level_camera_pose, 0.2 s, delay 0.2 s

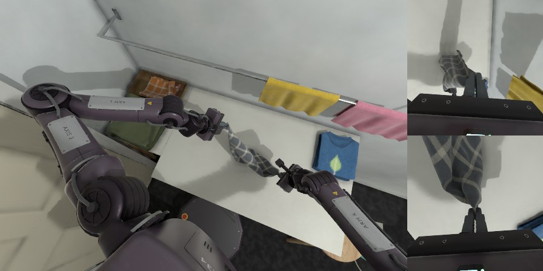R 281 881 93, -5 98 20, 67 -12 73, 3. L 15 687 274, 50 82 29, 47 -53 70, 2. Base. Camera 988, -8 94 32, 100 9 0
R570720273495598520567488573003 L504672319550582529547447570002 B500500500

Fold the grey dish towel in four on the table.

R569705272497596527563480575001 L495673321549583528545449573000
